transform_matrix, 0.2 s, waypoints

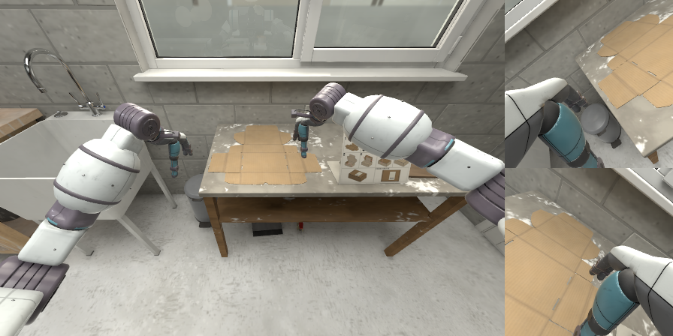R 861 -209 908, -9 0 -100, 100 1 -9, 119, tips 21 -14 152, 30 130 154, 6 130 155. L 766 285 893, -8 1 -100, -99 8 8, 119, tips 21 14 152, 30 -130 154, 6 -130 154. Base. Head 0 43. Camera 230 0 1359, 73 0 -68, 0 -100 0
right matrix: -0.011 0.996 -0.090 0.861 1.000 0.011 -0.002 -0.209 -0.001 -0.090 -0.996 0.908; gripper: 0.119; thumb: 0.021 -0.014 0.152; index: 0.030 0.130 0.154; middle: 0.006 0.130 0.155
left matrix: -0.081 -0.994 -0.077 0.766 -0.997 0.081 0.006 0.285 0.000 0.077 -0.997 0.893; gripper: 0.119; thumb: 0.021 0.014 0.152; index: 0.030 -0.130 0.154; middle: 0.006 -0.130 0.154
base: 0.000 0.000 0.000
head: 0.001 0.751

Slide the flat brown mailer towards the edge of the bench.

right matrix: -0.011 0.995 -0.099 0.891 1.000 0.011 -0.002 -0.247 -0.001 -0.099 -0.995 0.885; thumb: 0.021 -0.013 0.152
left matrix: -0.098 -0.992 -0.077 0.811 -0.995 0.098 0.007 0.250 0.000 0.077 -0.997 0.885; thumb: 0.021 0.013 0.152
